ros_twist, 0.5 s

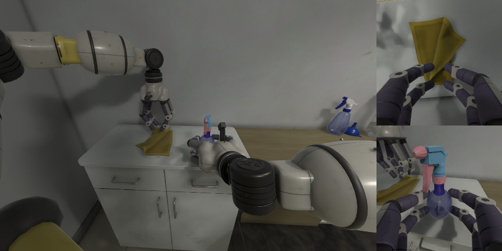R 657 194 75, 76 54 -35, 58 -81 0, 50, tips 29 -38 234, 29 38 233, -29 44 234, -29 -44 234. L 714 502 80, 0 0 -100, -29 96 0, 28, tips 30 27 235, 29 -27 235, -29 -27 235, -29 27 234. Camera 164 41 431, 80 40 -45, 45 -89 0

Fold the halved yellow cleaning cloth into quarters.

right_twist: {linear: {x: 0.000, y: 0.000, z: 0.000}, angular: {x: 0.00, y: 0.00, z: 0.00}}
right_gripper: {position: 0.036}
right_thumb: {thumb_x: 0.000, thumb_y: 0.000, thumb_z: 0.000}
right_index: {index_x: 0.000, index_y: 0.000, index_z: 0.000}
right_middle: {middle_x: 0.000, middle_y: 0.000, middle_z: 0.000}
right_ring: {ring_x: 0.000, ring_y: 0.000, ring_z: 0.000}
left_twist: {linear: {x: -0.215, y: 0.062, z: -0.008}, angular: {x: 0.00, y: -0.01, z: -0.92}}
left_gripper: {position: 0.030}
left_thumb: {thumb_x: 0.000, thumb_y: 0.000, thumb_z: 0.000}
left_index: {index_x: 0.000, index_y: 0.000, index_z: 0.000}
left_middle: {middle_x: 0.000, middle_y: 0.000, middle_z: 0.000}
left_ring: {ring_x: 0.000, ring_y: 0.000, ring_z: 0.000}
